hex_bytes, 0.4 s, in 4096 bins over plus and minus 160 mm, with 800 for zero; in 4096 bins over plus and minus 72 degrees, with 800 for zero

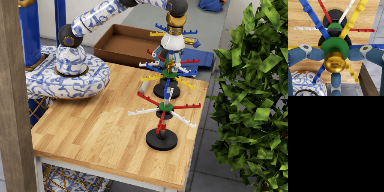R 156 766 1382, -1 100 -1, -67 -1 -75, 43, tips 0 -30 133, 25 15 133, -26 15 132. Base. Camera 1132, 4 55 84, 100 -7 0

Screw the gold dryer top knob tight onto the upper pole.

8007FD8078017FE2B0B23800800800800800800800800800800800800
